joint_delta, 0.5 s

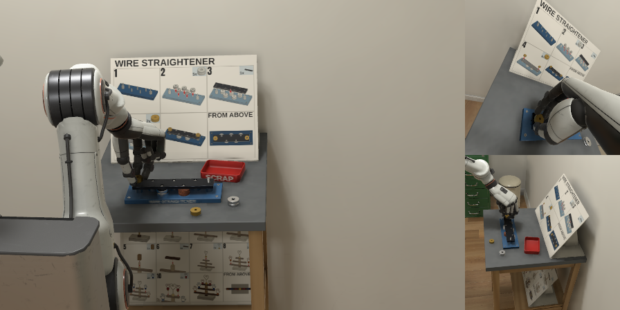R joints -11 11 108 -45 38 46, 671 70 66, 1 0 -100, 94 -34 1, 16, tips 21 45 176, 34 82 179, 9 84 178, -14 57 91, -30 56 82. Torso joints 362. Camera -1057 -428 994, 89 13 -45, 12 -99 -4

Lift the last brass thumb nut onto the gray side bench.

R529482504638448303484t502515496i498491497m500494498r499501492l500502494
